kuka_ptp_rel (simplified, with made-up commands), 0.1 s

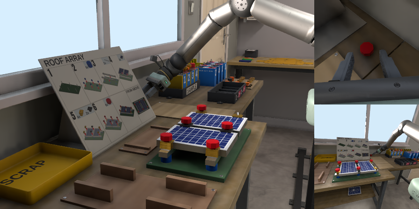R joints 93 61 -8 75 85 47 60, 92 -734 869, 61 -50 -62, -63 -77 0, 46. Torso joints 532. Base. Camera 1302 -129 1197, -88 -39 -26, -40 92 -1

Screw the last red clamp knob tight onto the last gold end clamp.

PTP_REL {A1 -0.42, A2 1.17, A3 0.15, A4 -1.41, A5 0.06, A6 -0.45, A7 0.49}
